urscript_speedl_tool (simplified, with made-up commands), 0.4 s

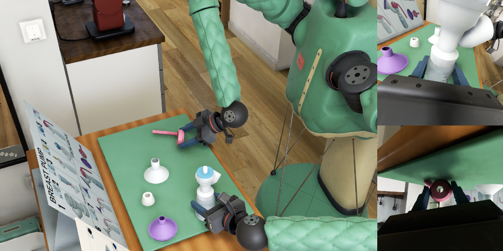R -42 1004 1154, -80 58 14, 0 25 -97, 53. L 20 977 851, -58 27 77, 80 1 60, 54. Camera 1041, -1 64 77, 100 2 0

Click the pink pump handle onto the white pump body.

right: speedl(in_tool([-0.043, -0.011, -0.031, 0.00, 0.00, 0.00]), a=5)
right: rq_move(158)
left: speedl(in_tool([0.022, 0.001, -0.004, 0.02, 0.00, -0.01]), a=5)
left: rq_move(153)
